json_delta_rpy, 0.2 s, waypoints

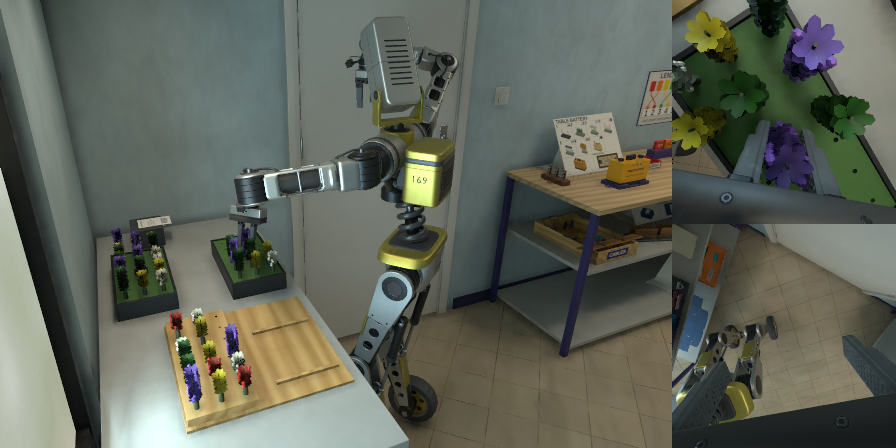R 297 -358 475, 0 0 -100, 0 -100 0, 110. L 443 246 112, -2 26 -97, 100 10 0, 28. Base. Camera -467 1410 839, 41 -81 -41, -89 -45 0

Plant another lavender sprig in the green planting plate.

{"left": {"position": {"x": -0.1, "y": -0.1, "z": -1.6}, "rotation": {"roll": 0.0, "pitch": -0.1, "yaw": 0.0}, "grip": 0.01}, "base": {"forward": -0.1, "left": 0.0, "turn_left": 0.0}}
